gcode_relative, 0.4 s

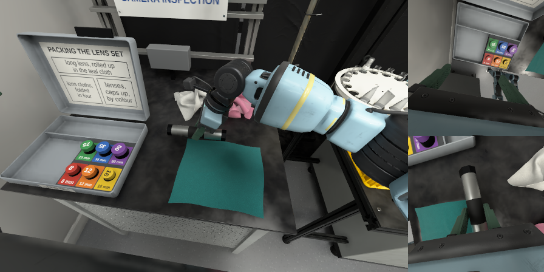R 549 80 66, 0 42 -91, 100 0 0, 35. L 400 474 282, 0 0 -100, 0 -100 0, 110. Base. Head 8 50. Camera 207 11 457, 64 9 -77, 14 -99 0

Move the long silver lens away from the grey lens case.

T1 G91 G1 X-51.5 Y-43.4 Z-1.7 A0.0 B0.0 C0.0 S28.8
